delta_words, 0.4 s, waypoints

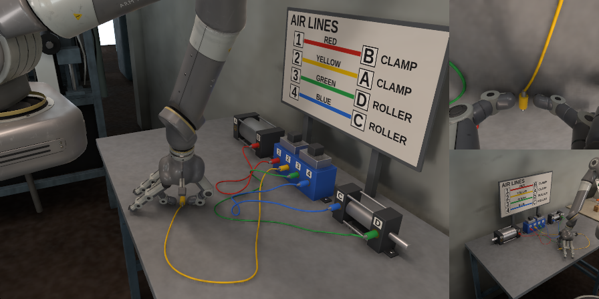R -116 555 839, -7 97 25, -100 -6 -6, 26, tips 0 -25 157, 30 125 157, 0 24 160, -30 122 159. Base. Camera 560, 0 43 90, 100 0 0

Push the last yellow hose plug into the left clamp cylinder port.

R left 1 tipaway 0 close 10t500503501i500500500m500493500r500503497 B500500500
